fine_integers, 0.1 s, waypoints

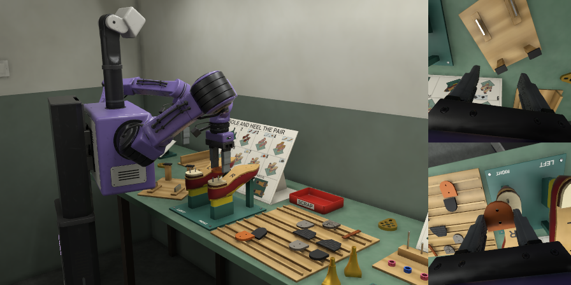R 359 -147 198, 0 -1 -100, -26 96 -1, 48. L 360 260 210, 0 0 -100, -14 99 0, 68. Base. Camera -201 -1442 621, 37 90 -23, 92 -39 -3
35871,-14723,19829,4167,-31115,133,4787,36006,26049,21019,2205,-31329,-63,6799,0,0,0

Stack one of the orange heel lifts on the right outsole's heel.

35485,-12738,18301,4168,-31116,-72,4478,35983,25967,21054,2197,-31302,-11,6799,23,1,-9
